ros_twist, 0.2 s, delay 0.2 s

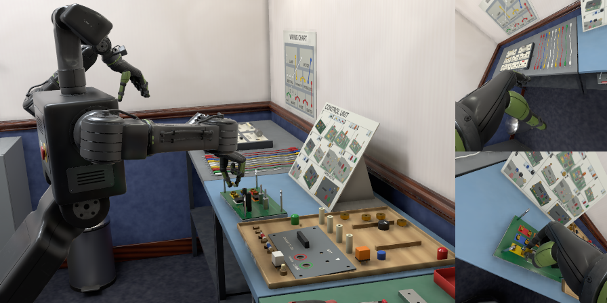R 502 115 62, -3 -7 -100, 97 -26 -1, 0, tips 15 34 124, 17 54 125, 6 45 63, -10 43 56, -22 41 51. L 300 501 321, -1 0 -100, -94 -35 1, 96, tips 15 12 123, 21 -106 124, 4 -106 125, -13 -107 122, -28 -104 102. Base. Camera -176 -1339 579, 40 88 -25, 90 -42 -5

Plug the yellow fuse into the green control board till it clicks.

right_twist: {linear: {x: 0.001, y: -0.001, z: -0.032}, angular: {x: 0.00, y: 0.00, z: 0.00}}
right_gripper: {position: 0.000}
right_thumb: {thumb_x: 0.000, thumb_y: 0.000, thumb_z: 0.000}
right_index: {index_x: 0.000, index_y: 0.000, index_z: 0.000}
right_middle: {middle_x: 0.000, middle_y: 0.000, middle_z: 0.000}
right_ring: {ring_x: 0.000, ring_y: 0.000, ring_z: 0.000}
right_little: {little_x: 0.000, little_y: 0.000, little_z: 0.000}
left_twist: {linear: {x: 0.000, y: -0.002, z: 0.001}, angular: {x: 0.00, y: 0.00, z: 0.00}}
left_gripper: {position: 0.096}
left_thumb: {thumb_x: 0.000, thumb_y: 0.000, thumb_z: 0.000}
left_index: {index_x: 0.000, index_y: 0.000, index_z: 0.000}
left_middle: {middle_x: 0.000, middle_y: 0.000, middle_z: 0.000}
left_ring: {ring_x: 0.000, ring_y: 0.000, ring_z: 0.000}
left_little: {little_x: 0.000, little_y: 0.000, little_z: 0.000}
cmd_vel: {linear: {x: 0.000, y: 0.000}, angular: {z: 0.00}}
